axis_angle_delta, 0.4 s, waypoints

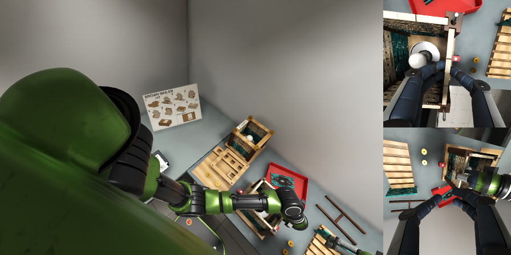R 389 -343 322, 22 37 -90, -11 93 36, 19, tips 0 -19 145, 12 18 146, -12 18 147. L 413 -216 179, 16 -2 -99, -13 -99 0, 3, tips 0 11 145, 12 -10 146, -12 -10 146. Base. Camera 87 46 993, 44 38 -82, 66 -76 0

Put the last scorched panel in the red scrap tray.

right position: 0.0 0.0 0.0; gripper: 2.1; thumb: 0.0 -0.1 -0.1; index: 0.0 0.0 0.0; middle: 0.0 0.0 0.0
left position: 0.0 0.0 2.1; rotation: -0.48 -0.52 -0.71 0.3; gripper: 0.0; thumb: 0.0 -3.6 -2.6; index: 0.0 2.9 -1.7; middle: 0.0 2.8 -1.7
base: 0.0 0.0 0.0
